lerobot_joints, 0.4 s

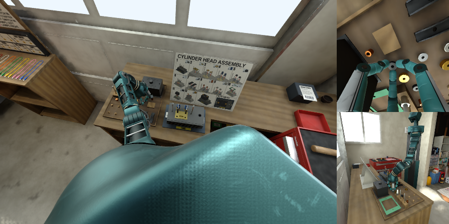R joints 16 41 56 -40 -96 -94, 555 -210 883, 0 0 -100, 28 96 0, 19, tips 0 -18 153, 15 9 153, -16 9 153. Torso joints 714. Base. Head -39 61. Camera 79 -41 1591, 37 -30 -88, -63 -77 0
{"j1.pos": 16.0, "j2.pos": 41.2, "j3.pos": 56.2, "j4.pos": -40.3, "j5.pos": -95.9, "j6.pos": -94.4, "grip.pos": 13, "thumb_x.pos": 0.0, "thumb_y.pos": -18.2, "thumb_z.pos": 152.6, "index_x.pos": 14.8, "index_y.pos": 8.5, "index_z.pos": 152.6, "middle_x.pos": -15.8, "middle_y.pos": 9.1, "middle_z.pos": 152.6, "t1.pos": 713.9, "forward.pos": 0.0, "left.pos": 0.0, "turn_left.pos": 0.0, "pan.pos": -39.4, "tilt.pos": 61.3}

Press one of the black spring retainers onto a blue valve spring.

{"j1.pos": 18.0, "j2.pos": 37.6, "j3.pos": 72.1, "j4.pos": -40.7, "j5.pos": -101.1, "j6.pos": -107.4, "grip.pos": 3, "thumb_x.pos": 0.0, "thumb_y.pos": -15.0, "thumb_z.pos": 151.7, "index_x.pos": 13.3, "index_y.pos": 7.8, "index_z.pos": 151.7, "middle_x.pos": -12.6, "middle_y.pos": 7.0, "middle_z.pos": 151.7, "t1.pos": 713.8, "forward.pos": 0.0, "left.pos": 0.0, "turn_left.pos": 0.0, "pan.pos": -39.3, "tilt.pos": 61.3}
